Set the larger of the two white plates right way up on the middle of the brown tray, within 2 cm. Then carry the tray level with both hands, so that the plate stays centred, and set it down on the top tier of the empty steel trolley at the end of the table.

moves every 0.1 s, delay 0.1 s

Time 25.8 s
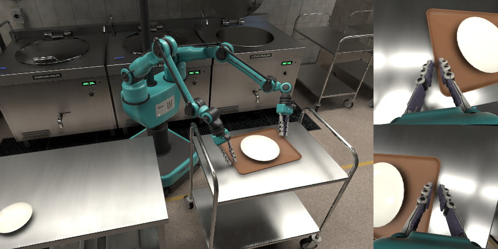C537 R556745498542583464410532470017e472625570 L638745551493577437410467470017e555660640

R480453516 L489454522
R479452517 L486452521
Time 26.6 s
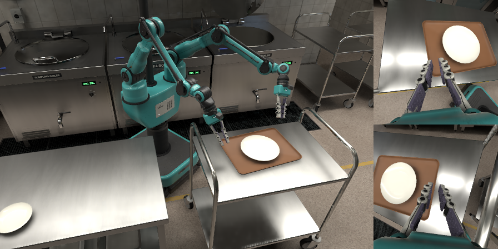C537 R546720506542584464410532470017e457608583 L632721563493577437410468470017e548636647

hold
hold
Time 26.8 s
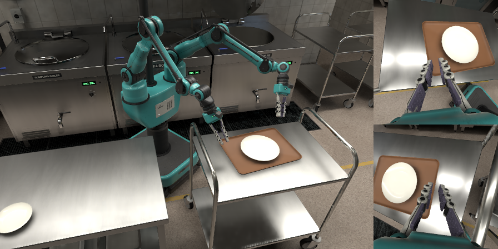C537 R545719507542584464410532470017e456607584 L632720563493577437410467470017e547636647

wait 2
L498498500
hold
R498498499 L498498499
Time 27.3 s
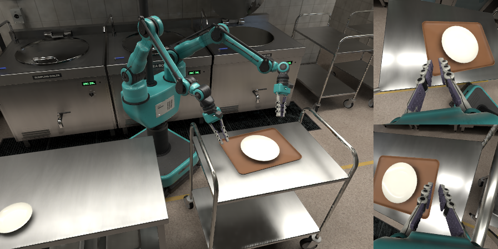C537 R545719507542583464410532470017e456607584 L632720563493577437410467470017e547636648

hold
hold
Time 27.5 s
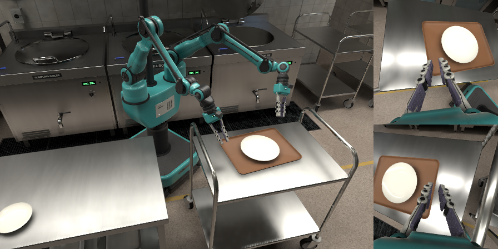C537 R545719507542583464410532470017e456607584 L632720563493577437410467470017e547635647

R499499500
hold
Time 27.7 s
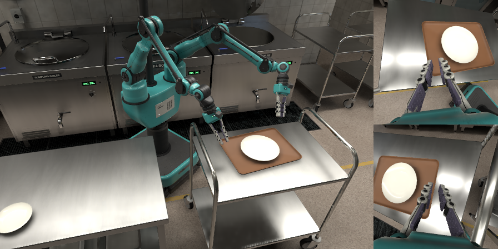C537 R545719507542583464410532470017e456607584 L632720563493577437410467470017e547635647

hold
hold
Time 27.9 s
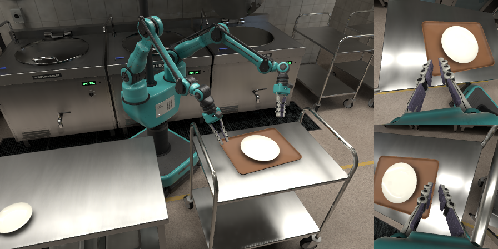C537 R545719507542583464410532470017e456607584 L632720563493577437410467470017e547635647

hold
hold
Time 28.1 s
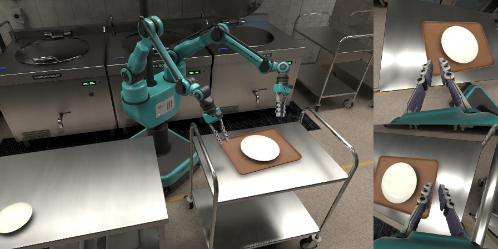C537 R545719507542583464410532470017e456607584 L632720563493577437410467470017e547635647

hold
hold
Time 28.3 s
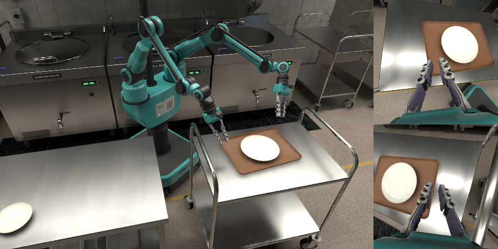C537 R545719507542583464410532470017e456607584 L632720563493577437410467470017e547635647

done
